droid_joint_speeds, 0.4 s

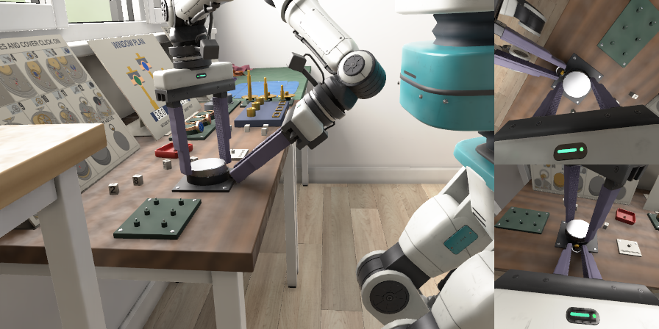R joints 91 -14 -122 106 -139 94 -44, 432 61 20, 79 -6 -61, -7 -100 0, 24. L joints 91 16 -100 80 -86 82 -167, 494 57 37, -4 1 -100, 76 65 -3, 69. Torso joints 228. Base. Camera 337 804 272, 11 -95 -31, -99 -9 -6

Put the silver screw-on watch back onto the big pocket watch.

[0.00, 0.00, 0.00, 0.00, 0.00, 0.00, 0.00, 0.89, 0.00, 0.00, 0.00, 0.00, 0.00, 0.00, 0.04, 0.34, 0.000, 0.000, 0.000, 0.000]
